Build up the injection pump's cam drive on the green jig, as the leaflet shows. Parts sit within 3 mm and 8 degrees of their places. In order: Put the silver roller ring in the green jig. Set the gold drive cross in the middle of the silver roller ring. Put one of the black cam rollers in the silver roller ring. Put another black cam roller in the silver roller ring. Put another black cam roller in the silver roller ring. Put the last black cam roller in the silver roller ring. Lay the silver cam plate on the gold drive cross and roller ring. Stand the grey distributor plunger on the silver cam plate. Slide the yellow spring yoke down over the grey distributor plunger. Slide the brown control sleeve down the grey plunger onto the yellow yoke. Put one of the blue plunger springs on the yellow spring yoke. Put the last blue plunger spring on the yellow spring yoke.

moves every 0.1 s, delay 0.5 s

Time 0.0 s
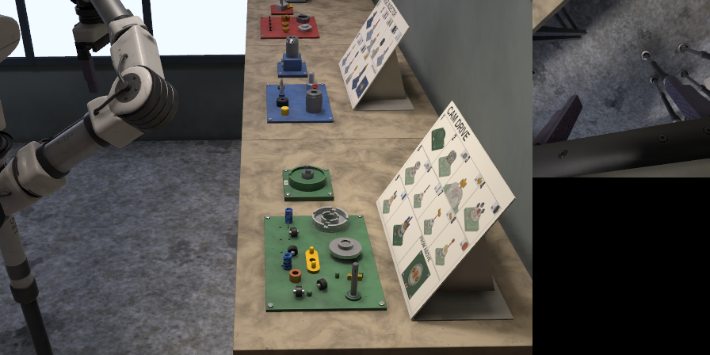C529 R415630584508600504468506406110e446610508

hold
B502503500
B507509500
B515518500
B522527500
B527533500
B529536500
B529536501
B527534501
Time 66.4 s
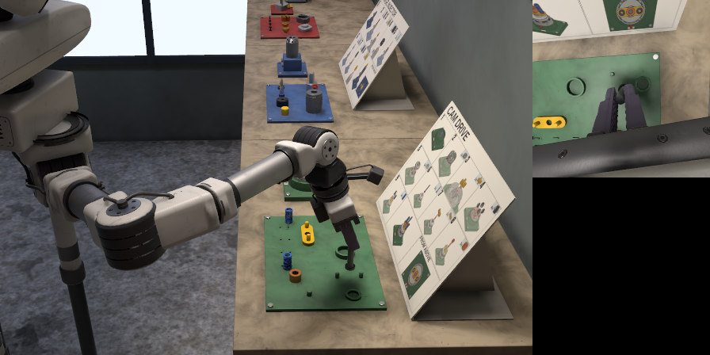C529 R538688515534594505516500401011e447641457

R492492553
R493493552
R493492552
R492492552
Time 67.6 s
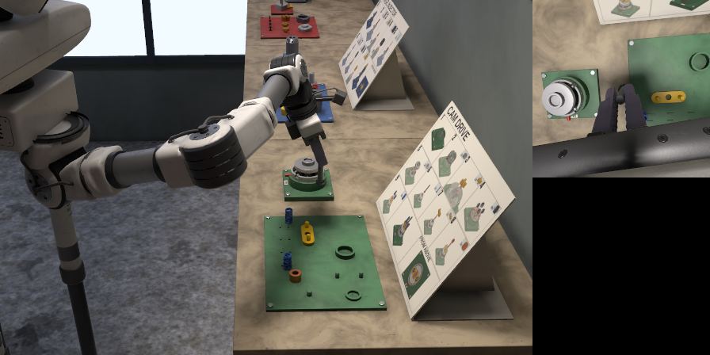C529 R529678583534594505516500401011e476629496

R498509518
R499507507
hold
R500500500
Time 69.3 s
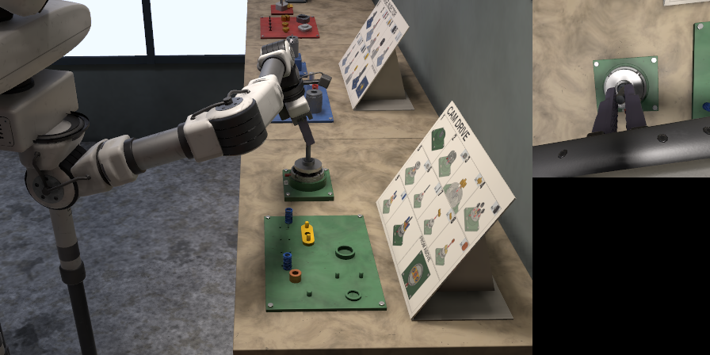C529 R525683614534594506516500401011e484629523

hold
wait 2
R500497500
R500483500
R500470499500500500504
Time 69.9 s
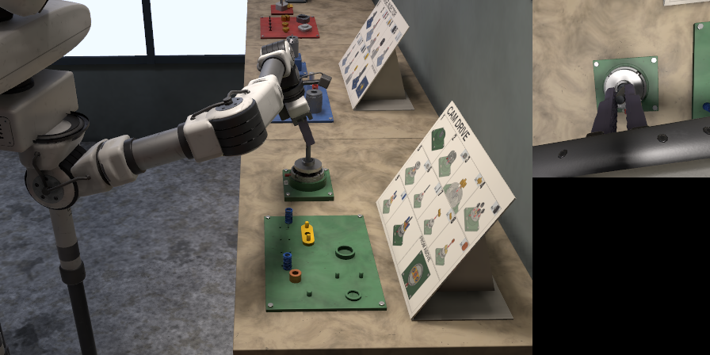C529 R525683614534594506516500401019e484629523

R499472491499501500500
R499485480499502500512e498500484
R499500466500503501500e499509469
R498510456500503501508
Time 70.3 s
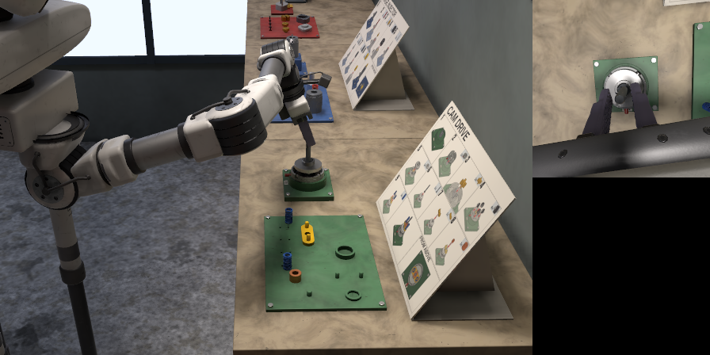C529 R525682614534594506516500401026e484629523

R497513450500503501500
R496514450500503500508
R497514450500504501500
R497515451500504501509
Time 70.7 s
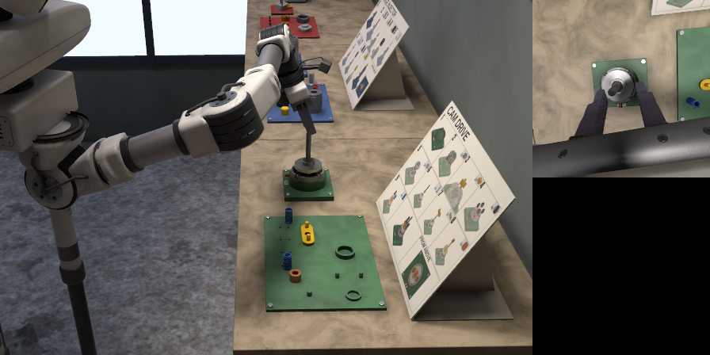C529 R524672609534594505514500401038e482626521

R497515451500504501500
R497516452499503501506
R497521455499503501500
R497529460500503500503
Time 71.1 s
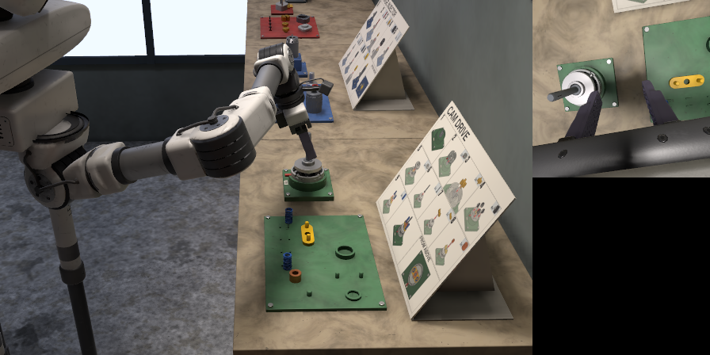C529 R523678588534594503509500400054e479629502

R498535470500502500500
R499537481
R500531491500501501500
R499522497
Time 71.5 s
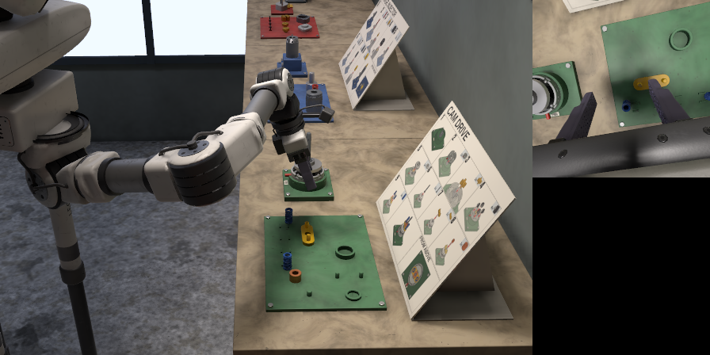C529 R521685568533594501504500400069e471632484

R499511500
hold
hold
hold
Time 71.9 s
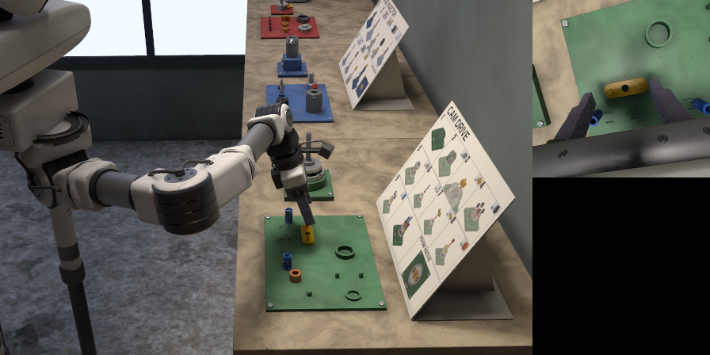C529 R520699556533595500502500400072e465638474

R501506500
R502512501
R501515501
R501512501
R500507500
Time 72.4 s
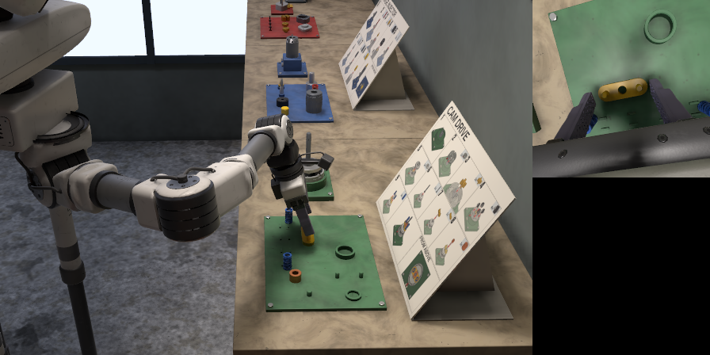C529 R520703556532595500501500400072e465641473

hold
hold
R500500500500500500479
hold
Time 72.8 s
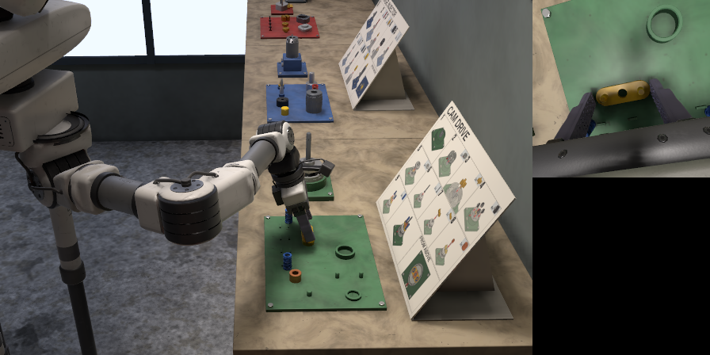C529 R521708556532595500501500400072e466643473

hold
hold
hold
hold
R500498500
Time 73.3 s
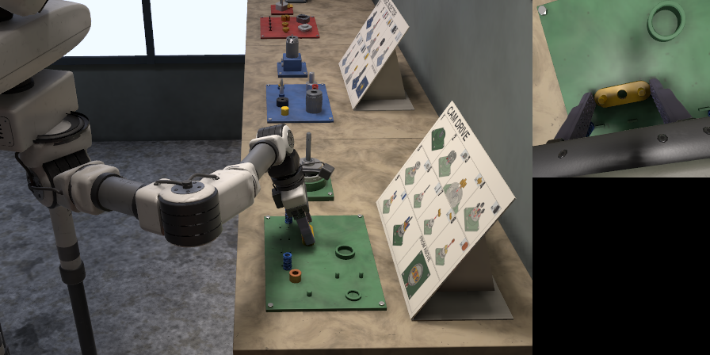C529 R521709556532595500501500400072e466644473

R500489502500500500490
R500479506
R501470518
R502465530
R503463538
R502463539
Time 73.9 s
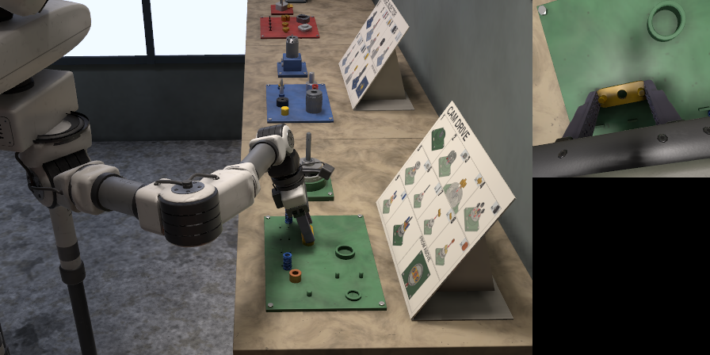C529 R521709556532595500501500400058e466644473

R502463540e516484536
R502463541e514484537
R503464541e512483539
R503466541e510483541
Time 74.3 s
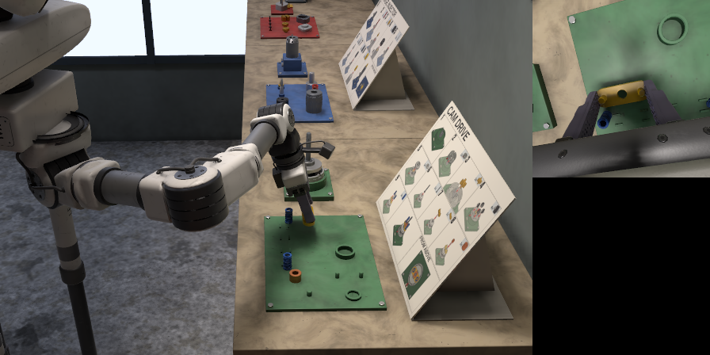C529 R521698563532595500501500400058e469638479

R503472545500501499500e510487544
R502480549
R503490550
R503497546
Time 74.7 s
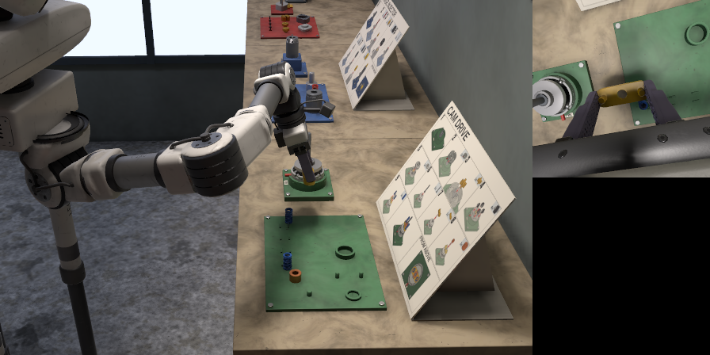C529 R522682580532595500501500400058e476631494

R502504533
R501507519
R501506508
hold
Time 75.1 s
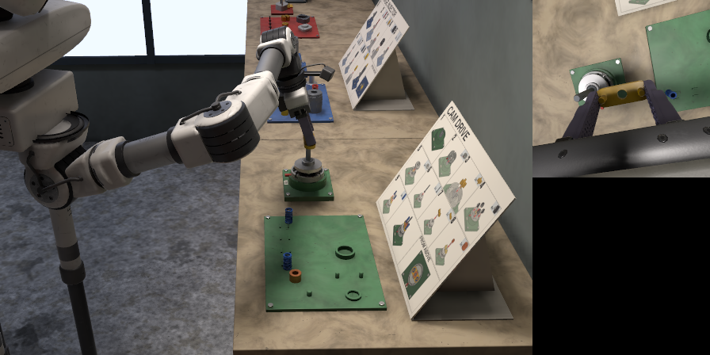C529 R524670599532595500500500400058e481625513

hold
hold
R499502499
R499504499500499500500
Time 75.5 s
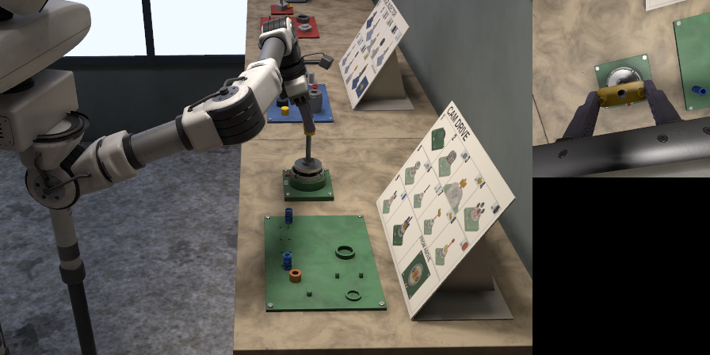C529 R525671614533594500500500400058e483626527

R500505499
R500506500
R500506500
R500506500
hold
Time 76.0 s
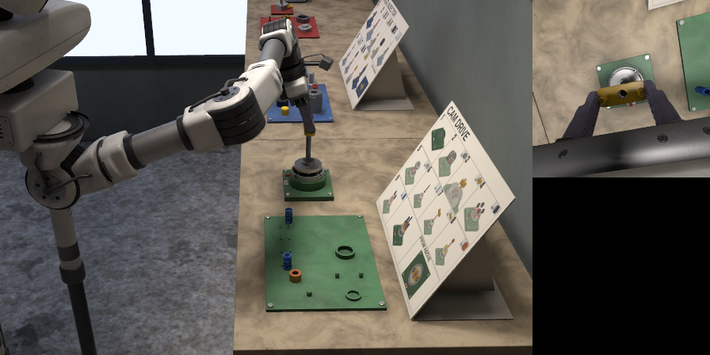C529 R524672615533594500500500400058e483626527

hold
hold
R500509500
R500518500
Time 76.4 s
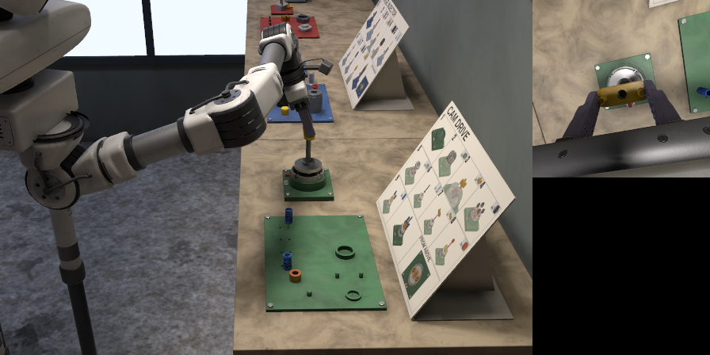C529 R524674614533594500501500400058e483627527

R500525500
R500525500
R500523499
R500519500
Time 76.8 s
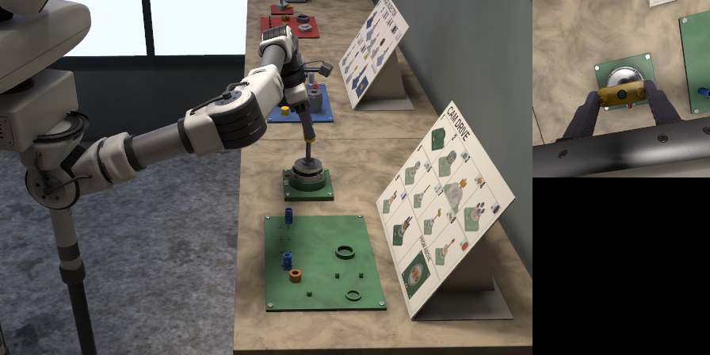C529 R525675614533594500501500400058e483628527

R500514500
R500510499500500500510
R500504499500500500508
R500501500
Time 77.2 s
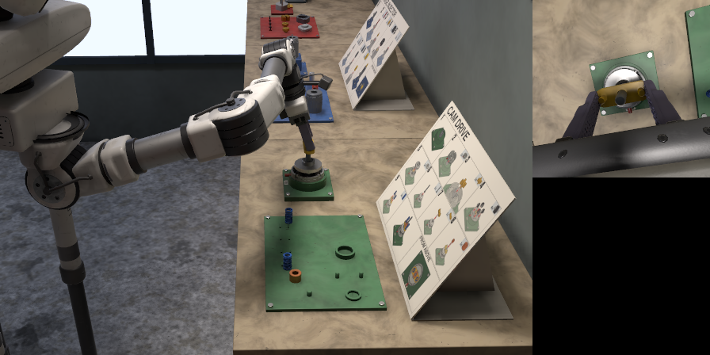C529 R525685614533594500501500400058e485632526

hold
hold
hold
R500498500
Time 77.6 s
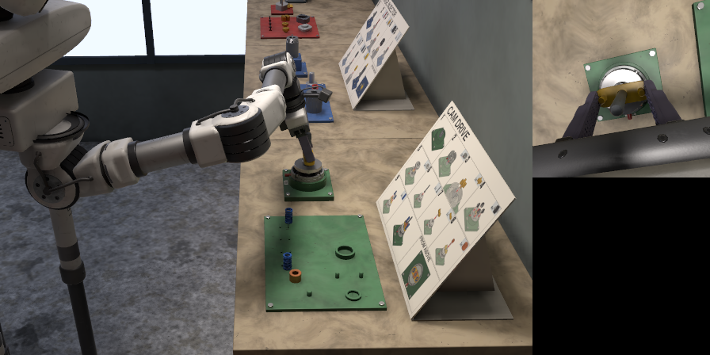C529 R525691614533594500501500400058e485635526

R500489500
R500477500
R500462499
R500454496500501500497
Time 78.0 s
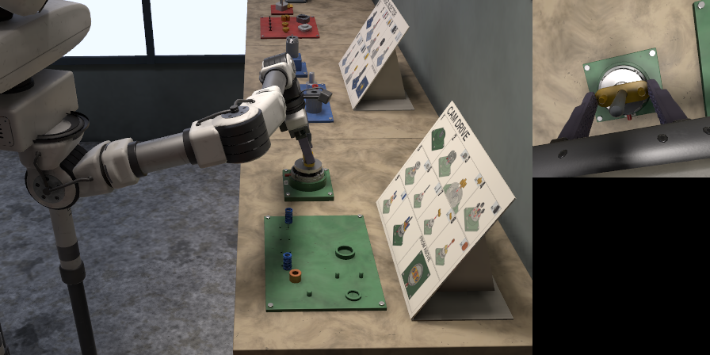C529 R525691614533594500501500400066e486635526

R498456483500503500500
R496466468500504500500
R495484454500506501500e491491461
R494499448499507501493e491500455
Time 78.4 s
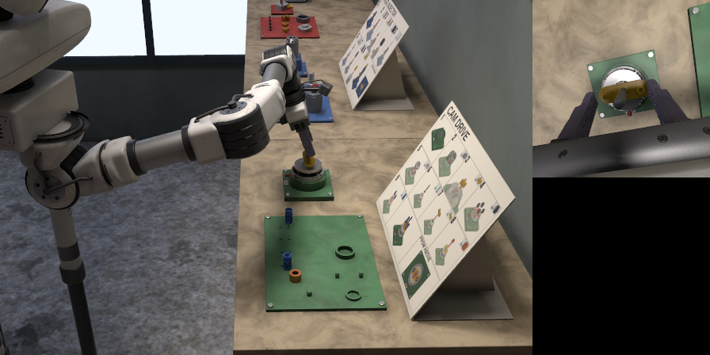C529 R525685614533594500501500400066e485632526

R493511446499507501500
R493516447500507500497
R494520447500508500500
R494521448500508501497
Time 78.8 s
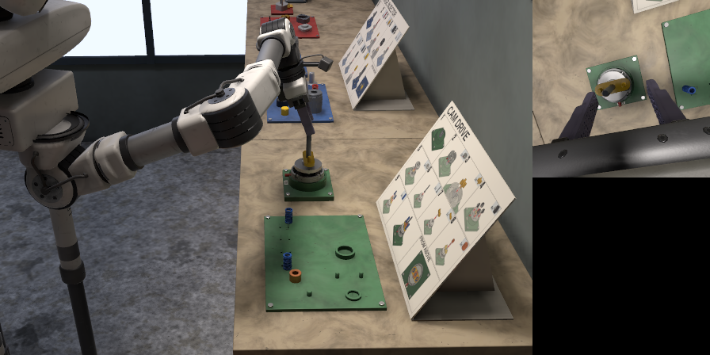C529 R523668605533594499497500400063e481624521

R494521449500508501500
R494521449500507501496
R493521449499507500500
R493522449499508500497
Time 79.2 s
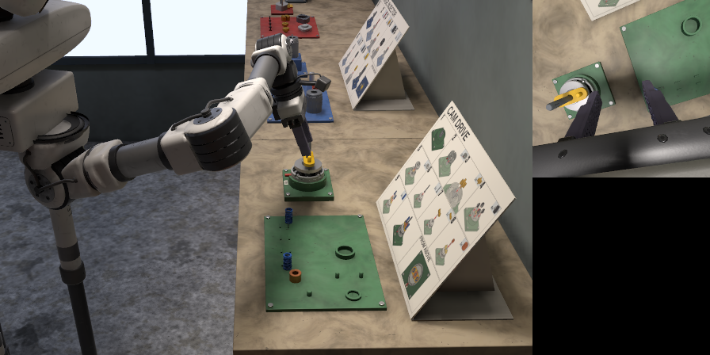C529 R521673582533594496486500401054e477625501

R494522449500508501500
R494521449500507501497e472515465
R494521449500507500500
R494521450500507500497
